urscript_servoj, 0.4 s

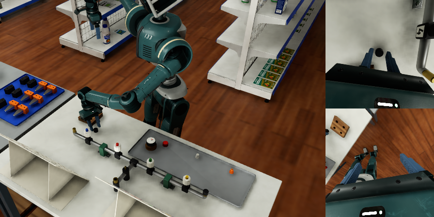R joints -12 113 37 128 -58 94 -131, 300 -296 1226, 0 0 -100, 0 -100 0, 110. L joints 64 16 -89 75 -116 91 -13, 465 95 874, -7 22 -97, 96 28 -1, 36. Torso joints 506. Base. Camera 721 1441 2127, -34 -68 -65, -90 44 1
servoj([-0.2056, 1.9647, 0.6399, 2.2421, -1.0109, 1.6360, -2.2849]) # right
rq_move(0) # right
servoj([1.1133, 0.2813, -1.5487, 1.3055, -2.0160, 1.5859, -0.2232]) # left
rq_move(172) # left
set_torso([0.506])
set_base([0.000, 0.000, 0.0000])

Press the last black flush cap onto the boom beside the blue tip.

servoj([1.0775, 0.4260, -1.4691, 1.4646, -1.9938, 1.4325, -0.2391]) # left
